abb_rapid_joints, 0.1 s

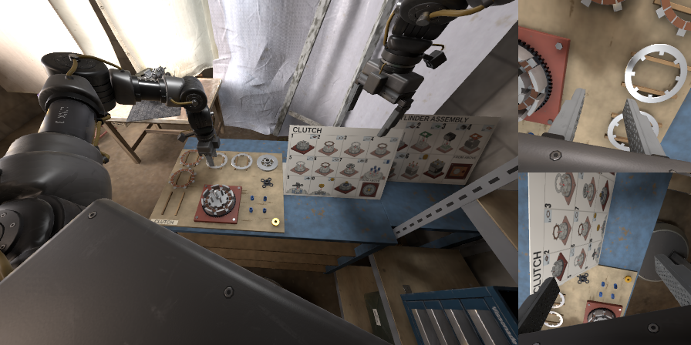R joints 134 -5 -139 73 -49 56 -145, 590 -66 402, 0 0 -100, -71 -70 0, 110. L joints 98 53 -116 99 -70 2 67, 496 415 124, 0 -1 -100, 93 37 -1, 44. Torso joints 782. Base. Head 24 52. Camera 118 31 671, 56 25 -79, 41 -91 0
T_ROB_R: MoveAbsJ [134.2,-5.5,-139.2,73.4,-48.9,56.4,-144.5], vmax, fine, tool0;
T_ROB_R: g_MoveTo 110.0;
T_ROB_L: MoveAbsJ [98.2,53.2,-116.3,99.3,-69.6,2.1,66.8], vmax, fine, tool0;
T_ROB_L: g_MoveTo 44.5;
Set_torso [782.1];
Set_base [0.0,0.0,0.0];
Set_head [24.0,52.0];

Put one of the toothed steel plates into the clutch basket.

T_ROB_R: MoveAbsJ [134.4,-5.6,-139.4,73.1,-49.0,56.9,-144.7], vmax, fine, tool0;
T_ROB_L: MoveAbsJ [96.2,49.5,-117.2,83.9,-67.9,6.2,61.2], vmax, fine, tool0;
Set_torso [779.4];
